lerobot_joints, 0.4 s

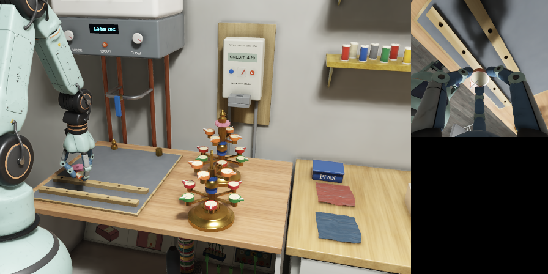R joints 1 10 137 7 25 60, 302 9 87, 0 5 -100, 39 -92 -5, 30, tips 0 -22 146, 20 11 147, -21 12 146. Torso joints 252. Base. Camera -695 -660 676, 90 23 -38, 25 -97 0
{"j1.pos": 0.6, "j2.pos": 10.0, "j3.pos": 136.8, "j4.pos": 7.2, "j5.pos": 24.7, "j6.pos": 60.1, "grip.pos": 21, "thumb_x.pos": 0.0, "thumb_y.pos": -22.3, "thumb_z.pos": 146.4, "index_x.pos": 19.8, "index_y.pos": 11.4, "index_z.pos": 146.7, "middle_x.pos": -20.6, "middle_y.pos": 11.8, "middle_z.pos": 146.5, "t1.pos": 252.2, "forward.pos": 0.0, "left.pos": 0.0, "turn_left.pos": 0.0}

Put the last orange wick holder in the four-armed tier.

{"j1.pos": 15.9, "j2.pos": 8.8, "j3.pos": 129.1, "j4.pos": 6.9, "j5.pos": 34.3, "j6.pos": 15.2, "grip.pos": 11, "thumb_x.pos": 0.0, "thumb_y.pos": -9.2, "thumb_z.pos": 141.4, "index_x.pos": 2.7, "index_y.pos": 2.5, "index_z.pos": 138.6, "middle_x.pos": -3.7, "middle_y.pos": 1.6, "middle_z.pos": 138.5, "t1.pos": 252.2, "forward.pos": -0.1, "left.pos": 0.0, "turn_left.pos": 0.0}
